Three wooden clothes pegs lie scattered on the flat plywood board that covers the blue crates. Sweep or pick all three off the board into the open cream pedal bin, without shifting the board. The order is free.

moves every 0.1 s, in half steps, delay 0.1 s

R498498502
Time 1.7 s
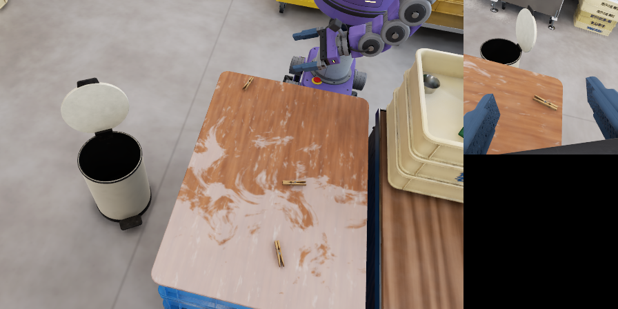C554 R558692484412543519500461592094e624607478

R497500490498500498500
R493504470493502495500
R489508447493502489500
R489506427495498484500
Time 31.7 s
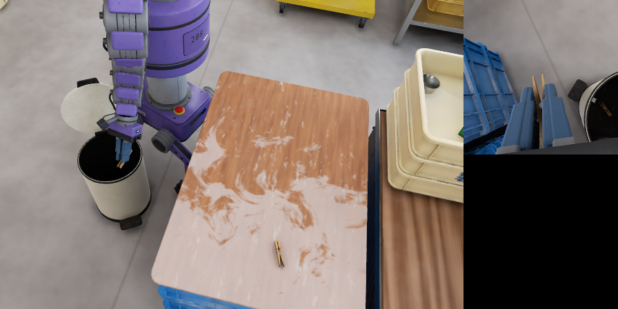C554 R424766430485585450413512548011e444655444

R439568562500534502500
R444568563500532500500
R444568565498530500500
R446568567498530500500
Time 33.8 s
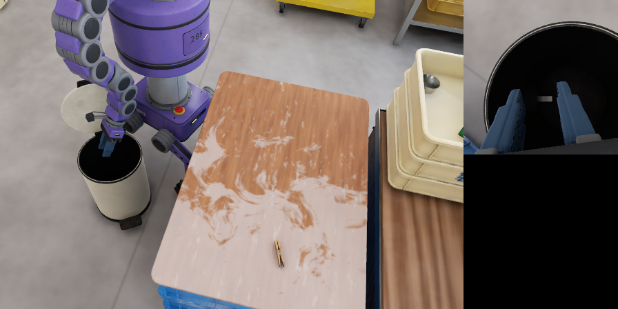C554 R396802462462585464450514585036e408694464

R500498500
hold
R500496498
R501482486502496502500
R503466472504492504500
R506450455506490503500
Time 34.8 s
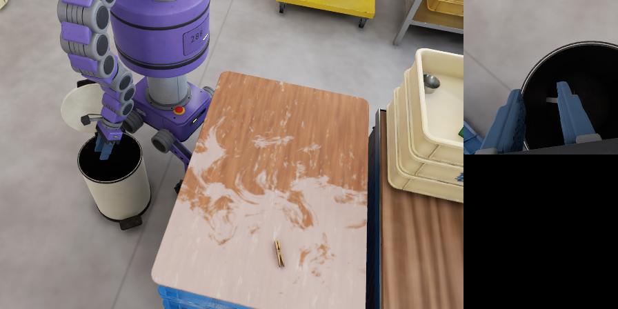C554 R399786447465587464440509580036e420673449

R533424421502488496500
R539428420499488494500
R545430420499488494500e541420468
R549432421499486494500
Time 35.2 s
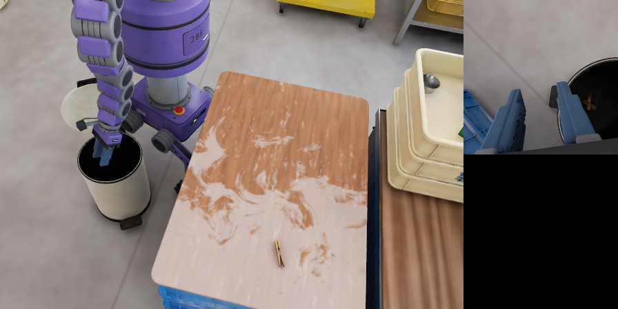C554 R407770429471588462433510574036e431655441

R551434421499482494512
R555438423497480494500
R559438420497478494500
R563442420498476496500
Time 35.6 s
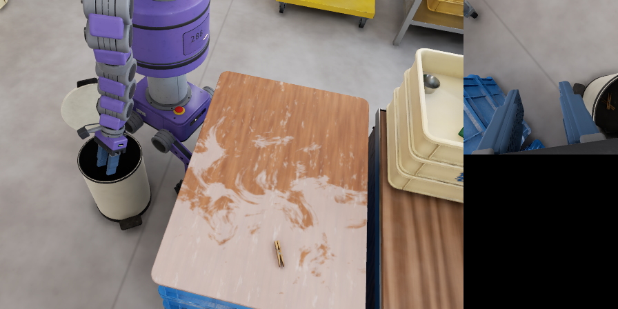C554 R418756412480588458424513564048e440640437

R565444420496474496500
R567444418494472497500
R565446424494472499500
R567448424492472501500
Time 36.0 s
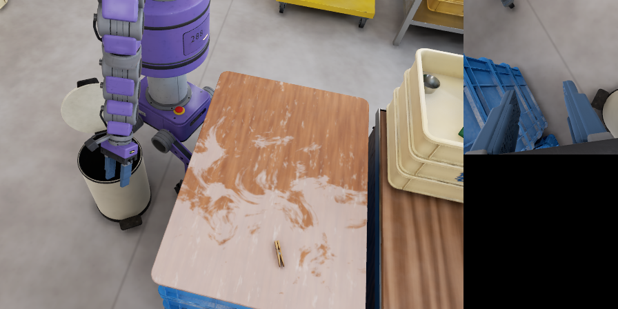C554 R431746396489587453415516550048e446632435

R571450423492470501500
R573452423492470503500
R575456425492470503500
R580460426490472505500
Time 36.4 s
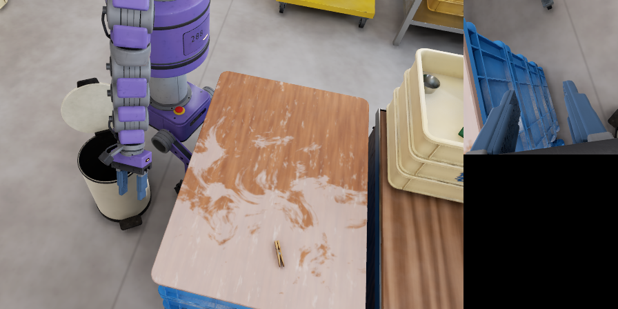C554 R449735377499585447405516526048e455625431

R582464430490474505500
R588470434492476505500
R591478438492480505500
R595484443492482505500
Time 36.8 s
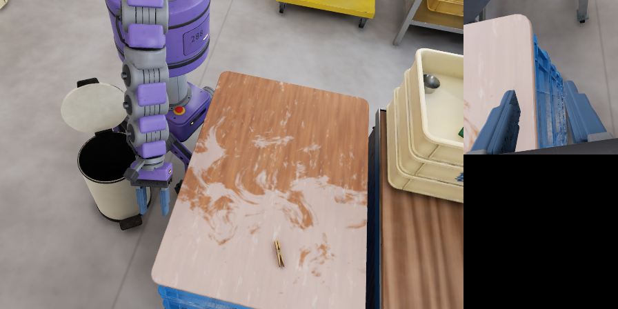C554 R465728363506582443401513509048e461624429

R594488449493484507500
R571488461492488505500
R547496484496492502500
R535498491
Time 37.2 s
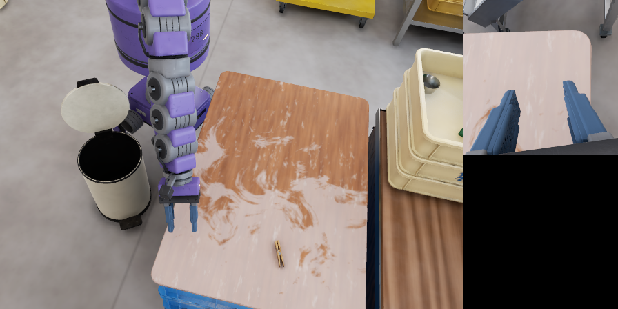C554 R484726352509580440400509497048e472629427

R533498491498496500500e505524508
R535496491496496500500
R539494490496496500500
R565496486494492503500
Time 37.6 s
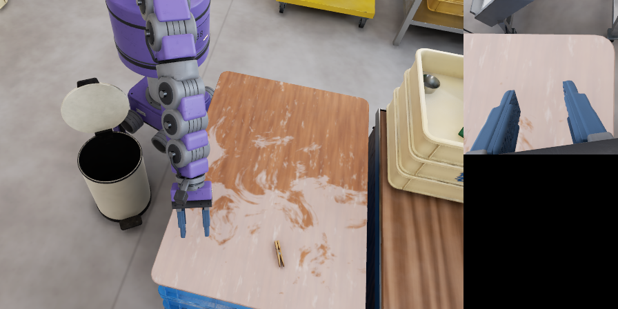C554 R493726349510579439401507493048e475633427

R593496482492488505500
R611496486492486505500
R614490490490486503500
R613496502490484503500e541552508
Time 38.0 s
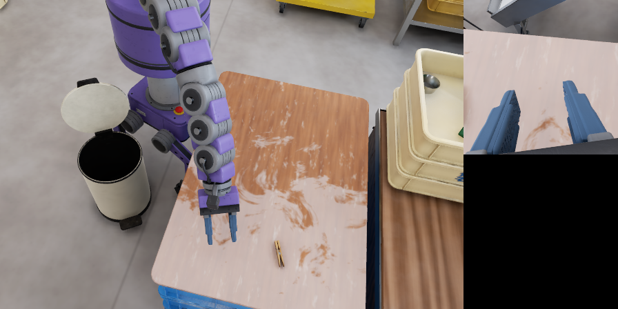C554 R513726346513577437401504485048e485641428

R615498508488482501500
R606504512488482499500
R590510514490482501500
R570512514492484501500e539528505
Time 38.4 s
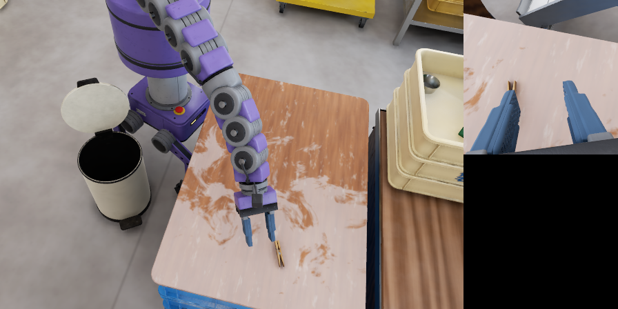C554 R536727347520572434404501472048e494651430

R549510512494488501500e528520503
R527504510e512516503
R511498505498498498500e504510500
hold
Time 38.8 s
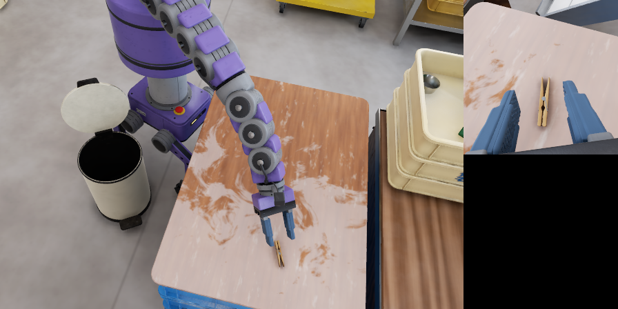C554 R545729348524570433406499466048e498654431

hold
hold
hold
R498496504
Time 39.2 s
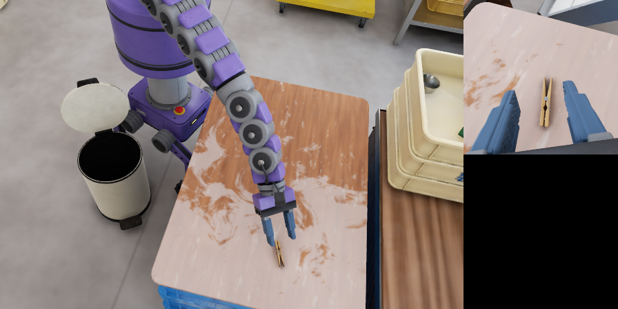C554 R545729348525570433406500465048e498654431

hold
R498494504
hold
hold
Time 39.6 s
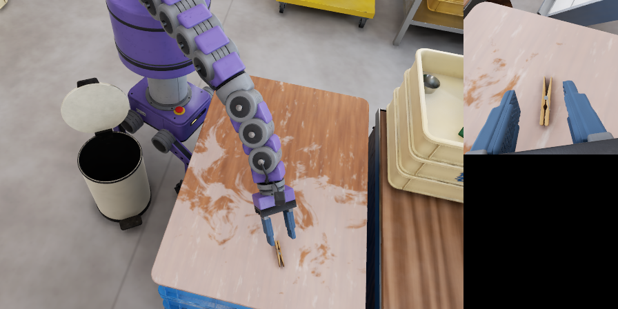C554 R545729349525570433406500465048e498653431

hold
R503518494e515520491
R507540487e525538488
R507552489
R502548496500502500486
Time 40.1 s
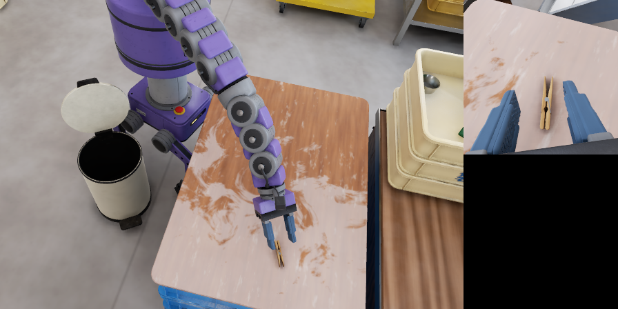C554 R547735346525570433406500465048e501659430

R498540502e514542499
R500520502e516522499
R498506502
hold
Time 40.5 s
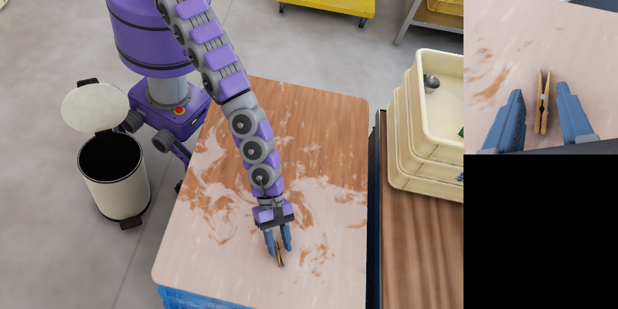C554 R546743346524570433406500466034e503664429

hold
R498498504500500502466
hold
hold
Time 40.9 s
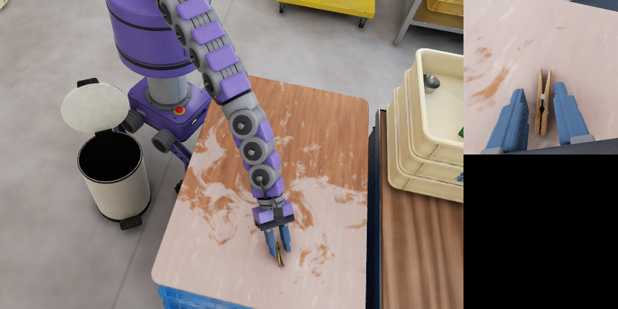C554 R546743346524570433406500466021e504664429

hold
hold
hold
hold
hold
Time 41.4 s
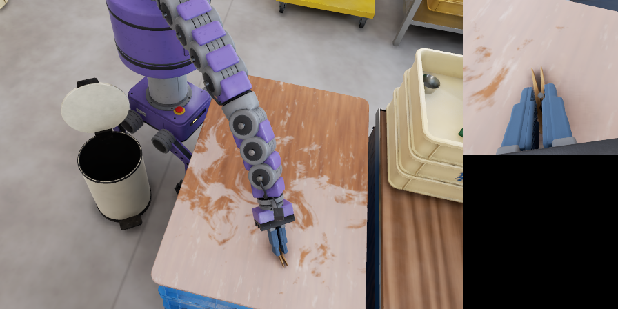C554 R547743346524570433406499466011e504664430

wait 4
R492482503
R484468499500502498500
R472452499502504498500
R458444498504506500500
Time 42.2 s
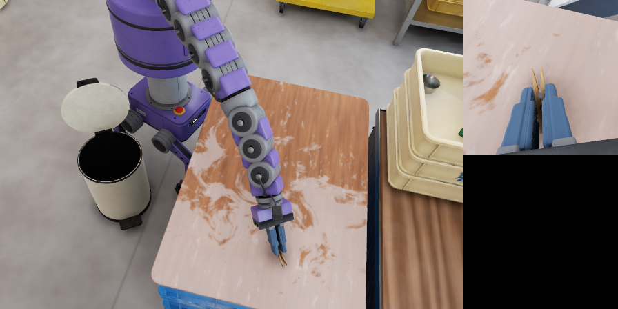C554 R544737345524570433406500467011e502658428

R438434498506506499500
R418432503506504499500
R405440511506504497500
R395458518506504497500
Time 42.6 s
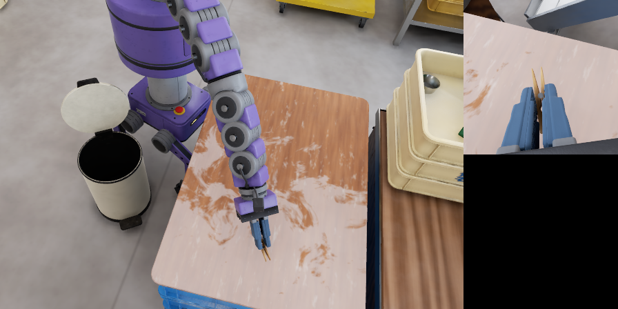C554 R527724344522572434405502470011e494639426

R400476523504504498500e434456502
R404488527504506498500e433478510
R412494528502508496500e431488516
R423502531501508494500e442498521
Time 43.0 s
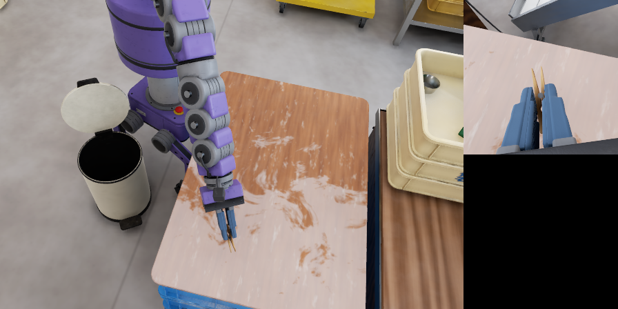C554 R509720347521573435404505474011e483632427

R429504533502508496500e452502520
R421506535504510496500e452500522
R405512543504516496500e454500526
R396516550505520493500e468490523
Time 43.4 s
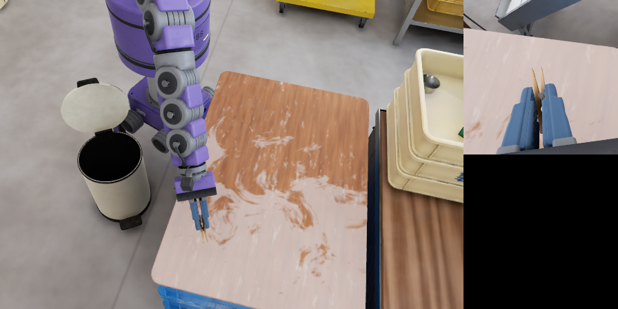C554 R489722355518573435402509483011e469631435

R396516552505522493500e481486510
R403522557506524495500e489492509
R405528561506526495500
R409530562506526495500
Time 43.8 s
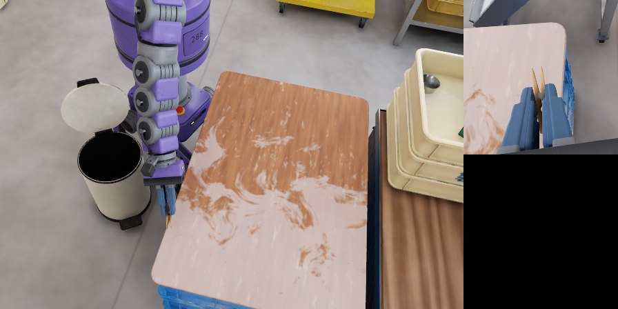C554 R470726365511574434401513498011e467629438

R411536564506528495500
R416544568506528497500
R422548569506526497500e478528500
R426552571506526497500e476532498
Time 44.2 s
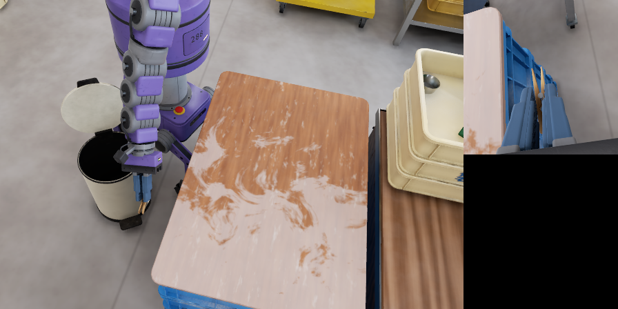C554 R451736379501577436403516518011e463632441

R430556573506526499500e478536502
R432556574506524499500e474542506
R439560576506522501500
R441562576506522501500
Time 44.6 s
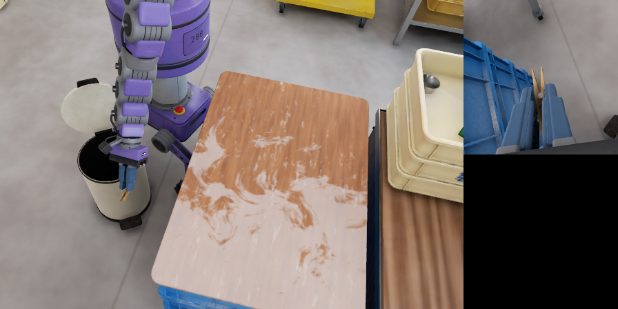C554 R436748394491580441408516537011e458640441

R443560578506522501500
R445562581506522499500
R447564583506522501500
R449560579504520502500
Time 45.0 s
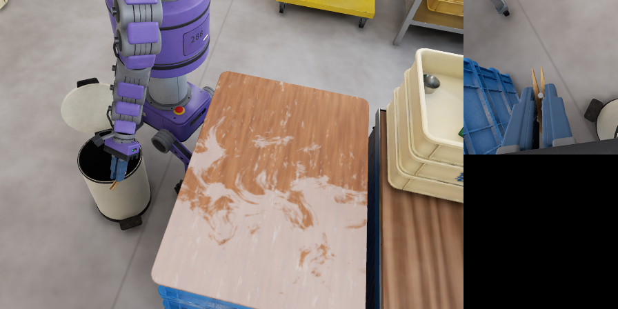C554 R422765413479582447417514554011e449655444

R453562581504520502500
R453560583504520502500
R455562582504520500500
R455560584502522500500
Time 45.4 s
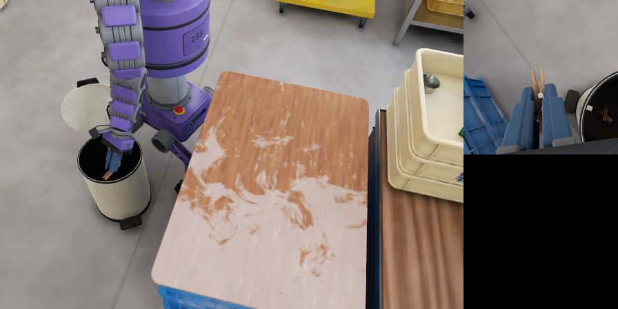C554 R413777428472584453425511565011e441665446

R458560586502522500500
R459558584502524500500
R462560588500524498500
R465552581498524498500
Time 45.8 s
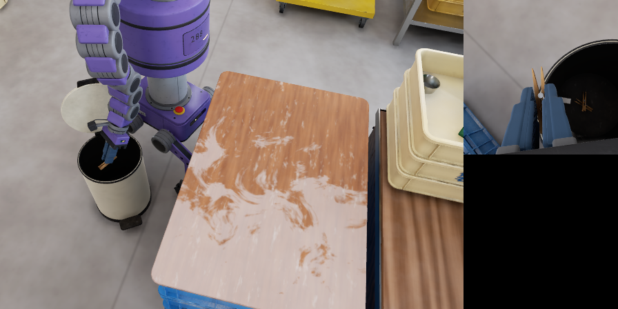C554 R402793448464584460439511578011e422684455

R473546575498522498500
R479534556498518498500
R488524545500514498525
R492512527500508498500
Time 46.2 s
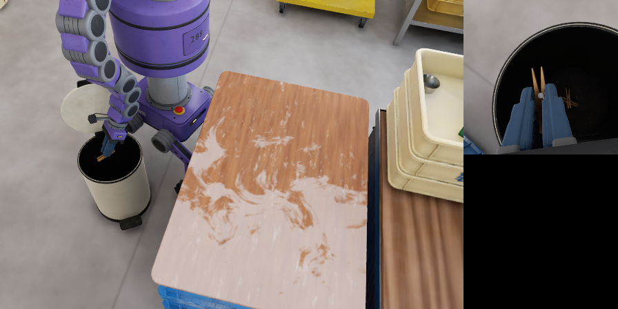C554 R397801461460585464450513586012e413693462

R497504510
hold
hold
hold
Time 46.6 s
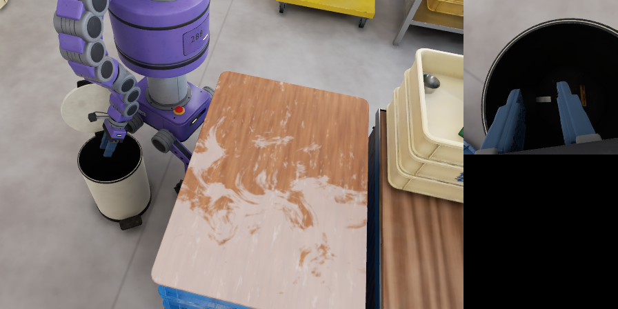C554 R397802463460585465452513587036e411695465

hold
hold
R500498500
R502498498
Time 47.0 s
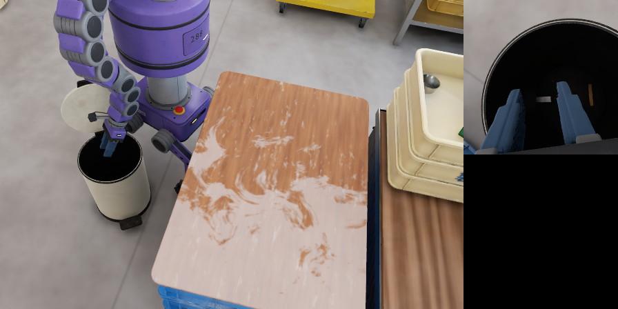C554 R397803463460585465452513587036e411695465

hold
R500498500
hold
hold
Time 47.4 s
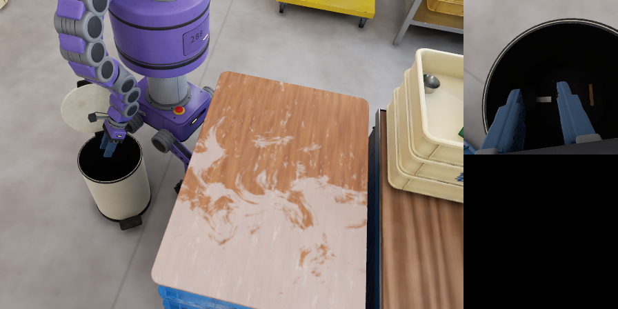C554 R397803462460585465452513587036e411695464

R494478499501498506540
R486454497503496512540
R481434494505494514540
R481420490505492516540
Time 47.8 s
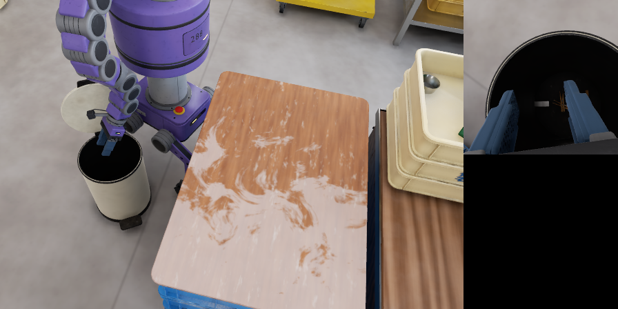C554 R394794462456583466449508585059e415689460

R485406491509490513535e563422460
R489396493515488509500e565404460
R494394497520490502500e559392463
R502398504526492496500
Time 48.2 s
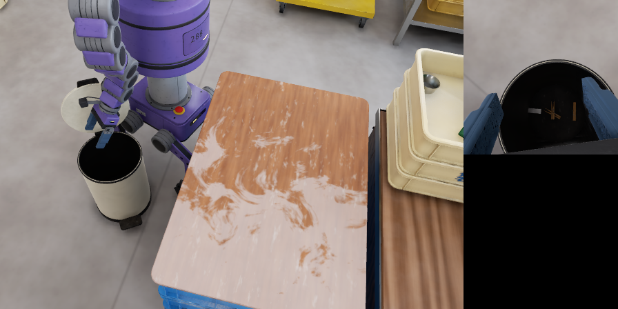C554 R392773461454584470441497581094e428669452

R507412509528492493500
R507428511526492496500
R507448509522494496500
R507464509518496496500
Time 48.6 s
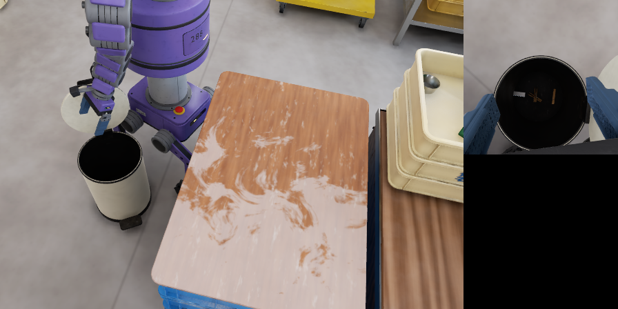C554 R394757462459590483436486576094e434649449

R505480508
hold
hold
hold
